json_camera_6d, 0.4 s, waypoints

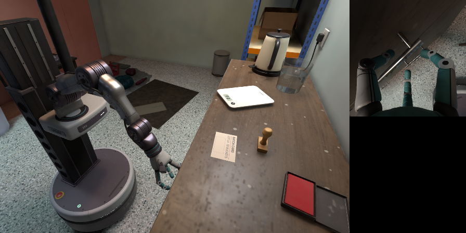R -5 235 667, 51 83 23, -83 39 40, 55, tips 0 -35 123, 29 17 123, -29 17 123. Camera 654, -1 -80 -60
{"arm": {"position": [-0.005, 0.235, 0.667], "rotation": [-0.242, 0.394, -0.887, -0.828, 0.392, 0.400], "gripper": 0.055, "thumb": [0.000, -0.035, 0.123], "index": [0.029, 0.017, 0.123], "middle": [-0.029, 0.017, 0.123]}}

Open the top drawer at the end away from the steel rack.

{"arm": {"position": [-0.008, 0.254, 0.683], "rotation": [-0.242, 0.392, -0.887, -0.829, 0.391, 0.399], "gripper": 0.055, "thumb": [0.000, -0.034, 0.123], "index": [0.030, 0.017, 0.123], "middle": [-0.030, 0.017, 0.123]}}
